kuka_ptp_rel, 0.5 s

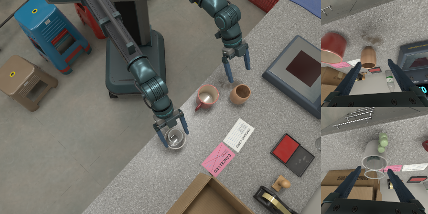R joints -30 141 141 0 -54 0, 765 238 113, 51 29 -81, -50 87 0, 80. L joints 35 15 15 0 -52 -1, 521 505 119, 50 36 -79, -57 82 0, 80. Torso joints 728. Camera 883 182 947, -27 0 -96, 4 100 -1

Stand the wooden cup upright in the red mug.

R: PTP_REL {A1 -0.08, A2 -17.5, A3 -17.5, A4 -0.19, A5 0.98, A6 0.10}
L: PTP_REL {A1 -1.49, A2 11.8, A3 11.7, A4 0.12, A5 -0.75, A6 -0.01}
